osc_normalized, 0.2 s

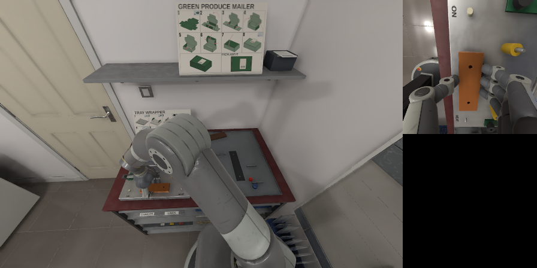R 335 481 67, 4 -1 -100, 99 13 4, 44, tips 0 -35 175, 30 33 178, 0 33 178, -30 33 178. Base. Camera 22 165 816, 72 7 -69, 10 -99 0

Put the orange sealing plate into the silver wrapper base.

[0.000, -0.002, -0.029, 0.000, 0.000, 0.000, 0.61, 0.000, 0.000, 0.000, 0.000, 0.000, 0.000, 0.000, 0.000, 0.000, 0.000, 0.000, 0.000, 0.000, 0.000, 0.000]
